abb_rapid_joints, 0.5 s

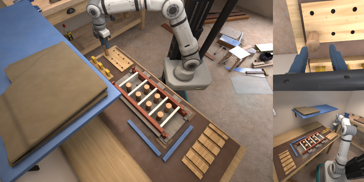R joints 95 26 74 0 80 -48, 9 -579 125, 0 -1 -100, 74 68 -1, 41. Torso joints 300. Base. Camera 671 -382 683, -49 0 -87, 2 100 -1
MoveAbsJ [95.0,25.9,73.8,-0.1,79.9,-47.6], vmax, fine, tool0;
g_MoveTo 41.2;
Set_torso [299.7];
Set_base [0.0,0.0,0.0];

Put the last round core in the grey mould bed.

MoveAbsJ [96.0,27.2,75.6,-0.4,76.3,-48.2], vmax, fine, tool0;
Set_base [-0.2,-0.1,0.0];
